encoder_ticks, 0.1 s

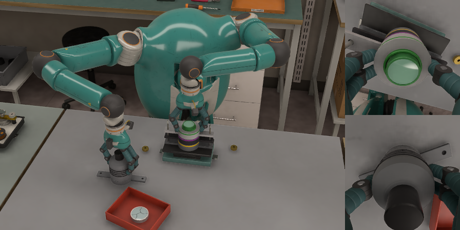R joints 83 90 -69 111 98 -83 -5, 429 -354 57, 0 1 -100, 70 71 0, 62, tips 0 -40 145, 12 40 146, -12 39 146. L joints 114 23 -73 88 -77 91 -7, 384 -104 122, -3 -1 -100, -14 -99 2, 62, tips 0 40 145, 12 -40 146, -12 -38 146. Torso joints 461. Base. Camera 1516 -469 1051, -78 21 -59, 27 96 -2
2995,3073,1265,3312,3167,1104,1991,62,0,-40,145,12,40,146,-12,39,146,3348,2308,1221,3055,1169,3082,1964,62,0,40,145,12,-40,146,-12,-38,146,461,0,0,2048

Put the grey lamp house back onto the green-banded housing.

2996,3074,1266,3312,3168,1103,1990,47,0,-11,138,12,16,142,-12,17,142,3347,2309,1221,3056,1168,3080,1964,62,0,41,145,12,-41,146,-12,-40,146,461,0,0,2048
